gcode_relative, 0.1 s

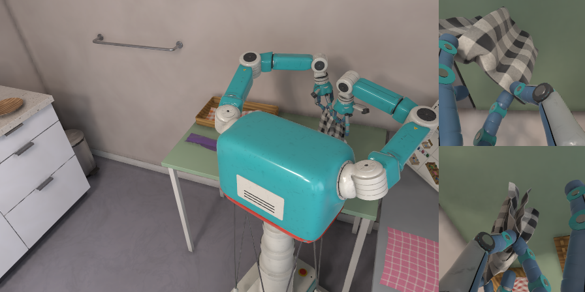R 447 -17 242, 21 8 -97, -67 74 -8, 0, tips 0 -2 123, 75 0 122, 0 8 123, -75 0 122. L 500 88 244, 3 -23 -97, -76 63 -17, 0, tips 0 6 123, 75 0 122, 0 -7 123, -76 0 122. Base. Camera -736 -462 1095, 55 56 -62, 66 -75 -9

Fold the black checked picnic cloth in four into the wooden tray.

T1 G91 G1 X5.0 Y2.7 Z1.1 A-0.3 B-0.3 C1.1 S0.0
T2 G91 G1 X1.7 Y3.6 Z0.6 A-0.2 B-0.4 C1.8 S0.0
